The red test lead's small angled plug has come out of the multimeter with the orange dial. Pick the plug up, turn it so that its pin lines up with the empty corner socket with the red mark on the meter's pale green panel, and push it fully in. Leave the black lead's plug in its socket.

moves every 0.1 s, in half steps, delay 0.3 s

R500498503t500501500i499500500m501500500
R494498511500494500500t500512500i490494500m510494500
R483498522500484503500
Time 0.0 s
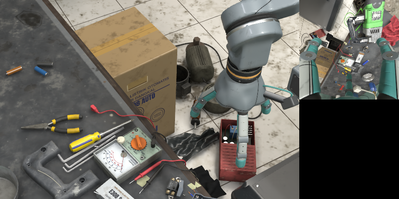C548 R539690401500600500415500447142t500418647i571541647m429541647e598595442

R457502548499470504500t500511500i491495500m509495500
R429508577501458506500t500507499i491495499m509495499
R408518598502450507500t500506500i491495500m509495500
R400526607504444508500t500505500i491495500m509495500
R401536610504442508500t500506500i490494500m510494500
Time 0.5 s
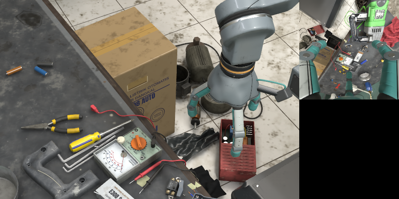C548 R534690406499600500422499437123t500431647i560535647m440535647e597595443

R402544609504442508500t500507500i490494500m510494500
R403554607504444508500t500508500i490494500m510494500
R404560603505444509500t500508500i490494500m510494500
R405566601507444511500t500508500i490494500m510494500
R409572599507442511500t500508500i490494500m510494500
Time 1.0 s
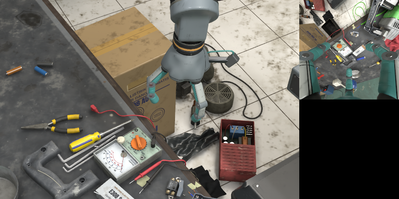C548 R512697428494600500454497411094t500441647i546526647m454526647e585600451

R412580596508442509500t500508500i489494500m511494500
R414584593508442509500t500511500i489494500m511494500
R417590590508444509500t500512500i490494500m510494500
R418592588508444509500t500512500i495497500m505497500
R419596587510444510500t500512500i497498500m503498500
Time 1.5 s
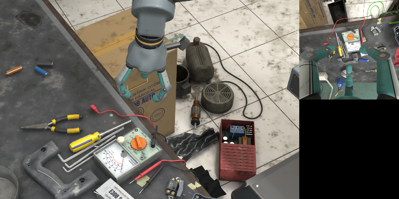C548 R492713449488599500495500400064t500453647i532518647m469518647e570612459

R420600585511444509500t500502499i497498499m503498499
R423604582513444510500t500506498i489494496m511494496
R425606579513444510500t500505500i499500500m501500500
R433598572511452509500t500508499i494497498m506497498
R445586561508464506500t500511497i490494495m510494495
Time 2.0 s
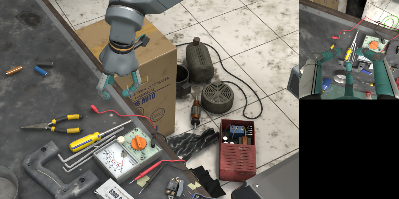C548 R473733467483598501536507407042t500467646i523513647m477513647e555632468

R458564543505478507500t500501500i501500500m499500500
R472544529i507504502m493504502
R483524515
Rt500498501
R499502502500500500500
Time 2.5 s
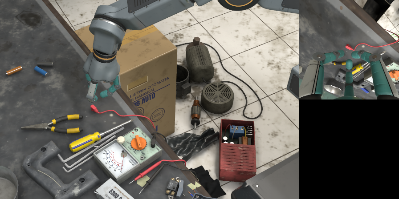C548 R460752481478598501561514422023t500477645i515509643m485509643e547658476

hold
hold
hold
hold
hold
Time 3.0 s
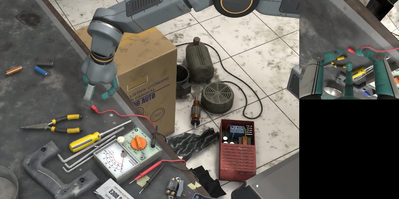C548 R459755482478597501561515422038t500473646i523514646m477514646e546663477

R502494501
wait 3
R501500498
R500512497
R497528498
R494540498
R491546498
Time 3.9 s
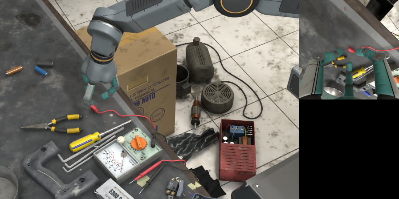C548 R459754482478597501561515422038t500473646i524514646m476514646e546663477

R493538499
R496528499
hold
R500504500
hold
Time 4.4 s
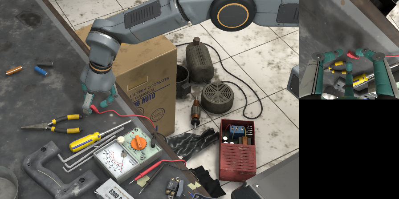C548 R457762481478598501561515422038t500473646i524514646m476514646e545673477

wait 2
R502498501t500504500i496498500m504498500
R502500501
Rt500504500
R503502500t500504500i496498500m504498500
Rt500504500i496498500m504498500
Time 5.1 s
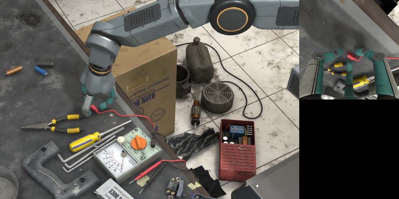C548 R457764481478597501561515422037t500474646i523513646m477513646e545676477

Rt500504500
R500500500t500504500i497498500m504498500
Rt500504500i497498500m504498500
Rt500504500i497498500m504498500
Rt500504500i497498500m504497500
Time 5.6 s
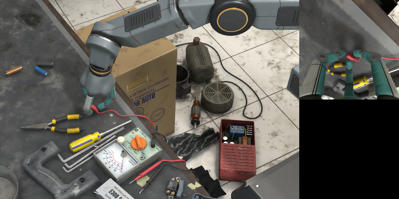C548 R457765481478597501561515422025t500480646i518510646m482511646e545676477

Rt500504500i497498500m504497500
Rt500504500i497498500m504497500
R503490500t500504500i497498500m504497500
R503480500t500502499i497498499m504498498
R507460498t500506496i491495495m510495494
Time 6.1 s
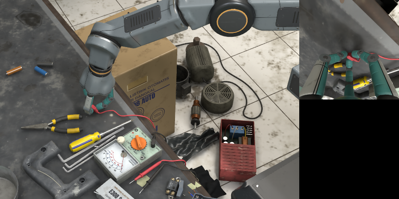C548 R457765481478597501561515422013t500486646i513508646m488507647e545677477

R511442493501502498500t500510493i485492490m515492489
R525430481502504497500t500511494i484492490m515492490
R540430468502506494500t500509495
R557442456502508494500
R568460446502508494500m514494492
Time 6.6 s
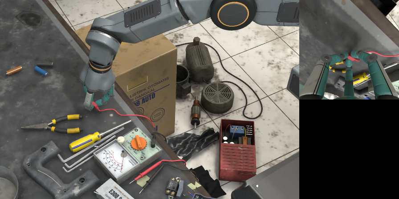C548 R457760481478597501561515422007t500489645i512506646m490505646e545670477

R576476443502508494500
R577488441501508493500
R577498441502508491500
R576506443503508492500
R570512446502506494500
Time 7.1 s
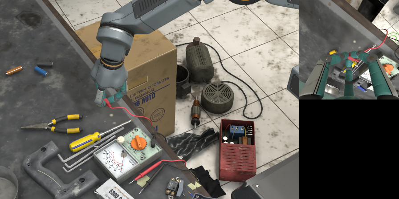C548 R469749472481598504557514419006t500490645i511506645m490505645e549648471

R561514454501504496500
R546514465
R530512478
R516508490t500508496i485493491m515495491
hold
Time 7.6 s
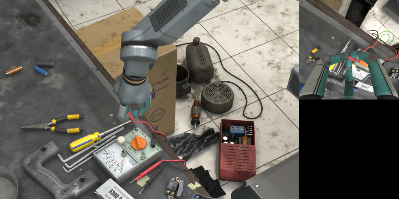C548 R484751461486599506554513417006t500490645i511506645m490505645e553638463

hold
R503498500
hold
hold
R500500500
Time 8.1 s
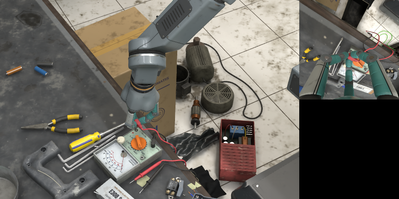C548 R488753458487599506554513417006t500490645i511506645m490505645e554637461

R498504499
R498508499
R500508500
R500508500i484493491m515496492
R502508501
R502510501
R502510501
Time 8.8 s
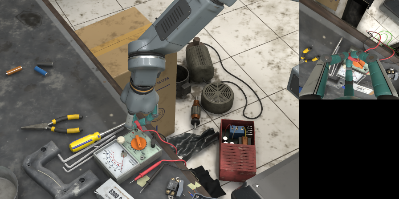C548 R488754457487599506554513417006t500490645i511506645m490505645e553638461

R502510501
R502508501
R502508501
R500508500
R500508500
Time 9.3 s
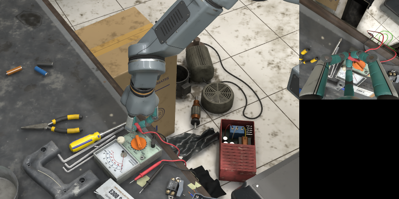C548 R488756457487599506554513417006t500490645i511506645m490505645e553640461

R500506500
R503504500
Rt500507497i483493490m516496492
R503500500
R502496501500502500500
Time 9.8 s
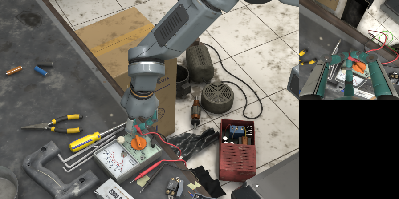C548 R488759457487599506554513417006t500490645i511506645m490505645e552641460

R502494501
R502492501
R502492501
hold
Rm517496491
